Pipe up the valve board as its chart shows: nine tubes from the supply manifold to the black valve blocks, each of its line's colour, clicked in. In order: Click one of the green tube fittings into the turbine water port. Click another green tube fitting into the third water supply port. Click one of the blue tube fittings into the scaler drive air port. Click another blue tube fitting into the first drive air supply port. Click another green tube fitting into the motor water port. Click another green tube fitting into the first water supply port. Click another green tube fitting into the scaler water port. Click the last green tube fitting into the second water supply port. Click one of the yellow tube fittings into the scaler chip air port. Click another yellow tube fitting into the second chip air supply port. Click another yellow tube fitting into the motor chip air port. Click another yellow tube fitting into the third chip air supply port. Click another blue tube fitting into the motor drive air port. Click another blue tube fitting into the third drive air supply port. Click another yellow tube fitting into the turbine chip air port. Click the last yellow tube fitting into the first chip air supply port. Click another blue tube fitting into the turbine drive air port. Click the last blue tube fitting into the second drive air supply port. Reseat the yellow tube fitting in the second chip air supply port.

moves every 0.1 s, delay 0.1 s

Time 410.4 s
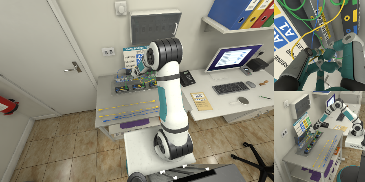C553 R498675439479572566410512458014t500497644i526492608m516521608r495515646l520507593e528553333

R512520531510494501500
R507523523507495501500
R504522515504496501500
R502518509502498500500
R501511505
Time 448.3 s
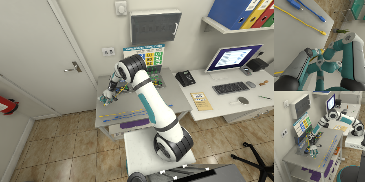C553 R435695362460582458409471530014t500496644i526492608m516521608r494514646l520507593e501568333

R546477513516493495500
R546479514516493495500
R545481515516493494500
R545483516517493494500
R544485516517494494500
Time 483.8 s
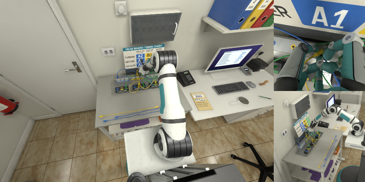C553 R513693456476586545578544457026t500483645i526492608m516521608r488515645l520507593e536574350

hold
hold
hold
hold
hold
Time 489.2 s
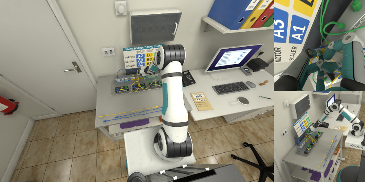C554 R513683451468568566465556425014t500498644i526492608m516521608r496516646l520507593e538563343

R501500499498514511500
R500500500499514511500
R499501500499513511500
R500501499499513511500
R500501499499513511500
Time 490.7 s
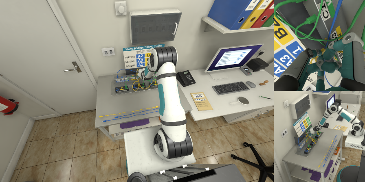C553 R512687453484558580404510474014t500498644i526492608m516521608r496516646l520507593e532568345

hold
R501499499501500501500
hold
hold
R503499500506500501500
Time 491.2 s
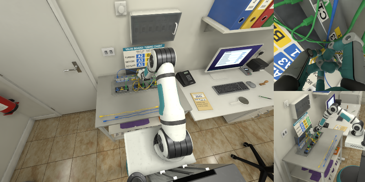C553 R512688453484557580404509474014t500498644i526491608m516521608r496516646l520507593e532568346

R506499501511500501500
R508500501513500502500
R508501501513500502500
R506504500508500501500
R504505499
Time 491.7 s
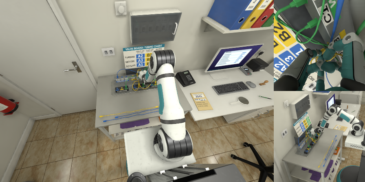C554 R514689455482541590404512476014t500498644i526492608m516521608r496516646l520507593e533574349

R508504499501500500500
R512502498
R514500498
R514499498
R514499499
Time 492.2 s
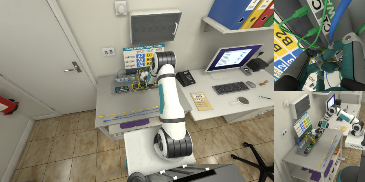C554 R519690454482540590404512476014t500498644i526492608m516521608r496516646l520507593e535575350

R513498499
R504493498
R495489498
R489492499
R486497499
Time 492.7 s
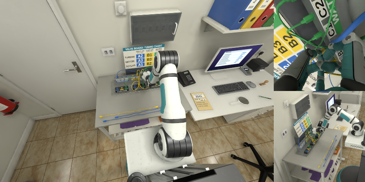C554 R521688454482540590404512476014t500498644i526492608m516521608r496516646l520507593e536573349

R485499499
R485499499
R485499499
R487499499
R492499499
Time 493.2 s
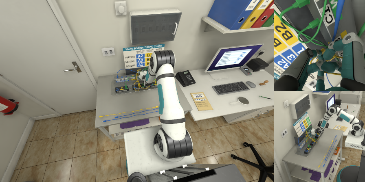C554 R513688454482540590404512476014t500498644i526492608m516521608r496516646l520507593e531573349

hold
hold
hold
R505502501500500501500
R508505503500500502500
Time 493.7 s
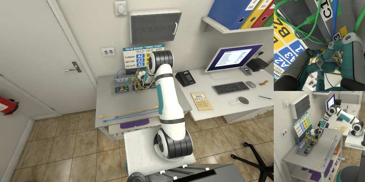C553 R512688454482540590404512475014t500498644i526492608m516521608r496516646l520507593e532574349

R506506502
R503505500
R503503498
R506501497
hold
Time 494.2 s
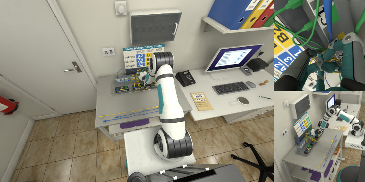C554 R515691455481540590404511475014t500498644i526492608m516521608r496516646l520507593e533576350

R504499498
R502501499
R501503499
R501502499
hold
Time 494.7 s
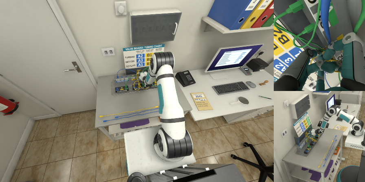C553 R515691454481539590404510476014t500498644i526492608m516521608r497516646l520507593e533577351

hold
R499503498500505500500
R498505497500509499500
R497506497500510498500
R497507498500509497500
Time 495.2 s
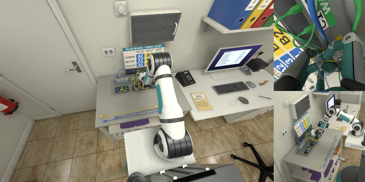C553 R515692454489539592402511484014t500498644i526491608m516521608r496516646l520507593e531577351

R499508498500501497500
R502507498499492498500
R503507499499487498500
R503507499499486499500
R503507499499486499500
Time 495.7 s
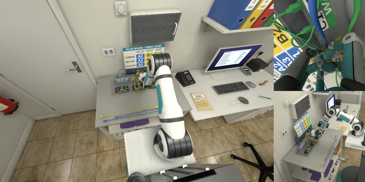C553 R515693455481538590405516473014t500498644i526492608m516521608r493515647l520507593e533579352

R503507499499488499500
R501507498499497499500
R499507497499508499500
R496507497499513499500
R496506497499513499500
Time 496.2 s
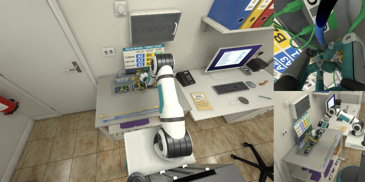C553 R515695455483538591405517475015t500498644i526492608m516521608r492515647l520507593e532580353

R498504498499508499500
hold
hold
R500501499499501501500
R501499499499500502500
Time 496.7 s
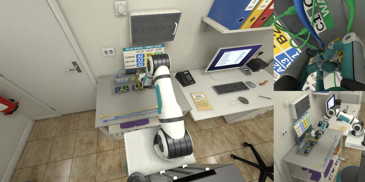C553 R515695454489538592403517481015t500497644i526492608m516521608r492515647l520507593e530580352

R501498499499500503500
R501497499499501503500
hold
R500498499
hold
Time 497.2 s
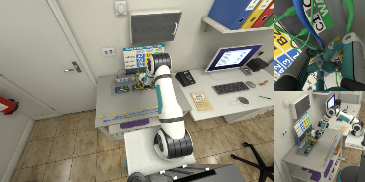C554 R515694454488539591403513481014t500498644i526492608m516521608r494516647l520507593e531578351

hold
Rt500480507r498503500
Rt500482504r497505500
Rt500484503r496506500
Rt500482502r496505501
R501499499500500500500t500496500r497500501
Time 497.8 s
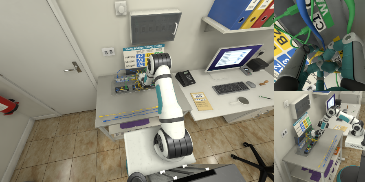C554 R515694454488539591403513481027t500482648i526492608m516521608r492518646l520507593e531578351

Rt500502499r498497500
Rt500508497r498497500
Rr498498500
Rt500503498
hold
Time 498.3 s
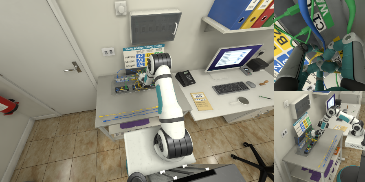C554 R515694454488539591403514481027t500482646i526492608m516521608r489517646l520507593e531578351

hold
R501493493499501500500
R502487486498501501500
R501482478495502501500
R500480471492504502500
R496480463489506503500
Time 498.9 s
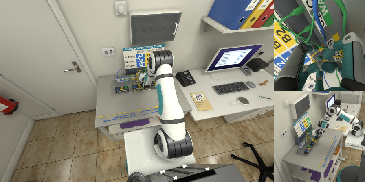C554 R516690448489543590402512482027t500483645i526492608m516521608r489516647l520507593e531571347

R492483457487507504500
R490487456485507505500
R488492457484507506500
R486496459484506507500
R485500461485506507500
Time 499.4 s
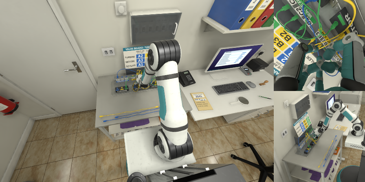C553 R511682423495565576400499493027t500483645i526492608m516521608r488516647l520507593e527550329

R486502464485506508500
R486503467485506508500
R487503469485506508500
R486504470485506509500
R487505472485506509500
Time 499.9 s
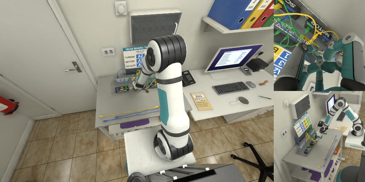C553 R503684406492581558401486506027t500483645i526492608m516521608r488516647l520507593e526545322

R489505474486505509500
R491504479489504508500
R493504482491504507500
R494503484491504506500
R493503483490504506500
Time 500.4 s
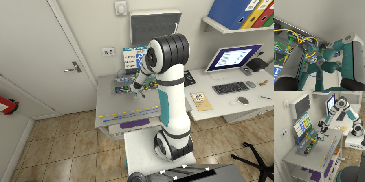C553 R496687391483591537406474521027t500483645i526492608m516521608r488516647l520507593e526543319

R491504479488505508500
R490505476487506510500
R490505476486506510500
R490505476486506510500
R490506476486506510500
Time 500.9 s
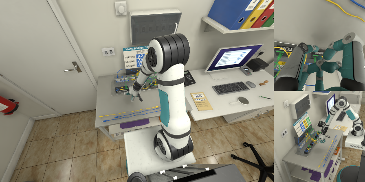C553 R491690380473594519413467536027t500483645i526492608m516521608r488516647l520507593e526543319

R489506476486506510500
R489506477486506510500
R490507476486506509500
R490508476486505509500
R489509475486505510500
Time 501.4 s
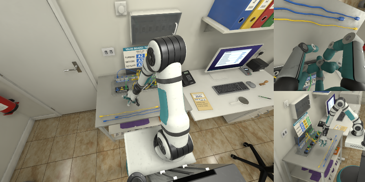C553 R484694366458591499424465555027t500483645i526492608m516521608r488516647l520507593e526546324

R488509475486505510500
R487511474485505509500
R486513474485505508500
R485514475486504508500
R486515478488503507500
